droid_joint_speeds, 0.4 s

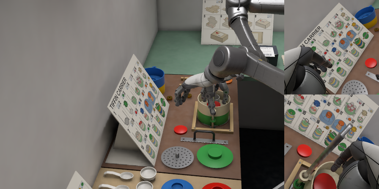R joints 90 31 -99 122 47 -88 128, 556 36 115, 2 0 -100, 99 -16 2, 42, tips 12 10 134, 16 89 136, 7 47 79, -11 44 70. L joints 72 87 -66 126 76 -54 39, 606 297 262, 0 0 -100, -91 42 0, 104, tips 9 10 133, 25 -112 135, 6 -113 135, -11 -113 131. Torso joints 699. Base. Camera 539 1319 950, 21 -82 -53, -98 -20 -7

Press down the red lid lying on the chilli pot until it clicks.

[0.01, 0.00, 0.01, 0.00, 0.01, 0.00, -0.01, 0.69, 0.003, 0.019, 0.002, 0.000, -0.019, 0.000, 0.000, 0.000, 0.000, 0.000, 0.000, 0.000, 0.00, 0.00, 0.00, 0.00, 0.00, 0.00, 0.00, 0.00, 0.000, 0.000, 0.000, 0.000, 0.000, 0.000, 0.000, 0.000, 0.000, 0.000, 0.000, 0.000, 0.000, 0.000, 0.000, 0.000]
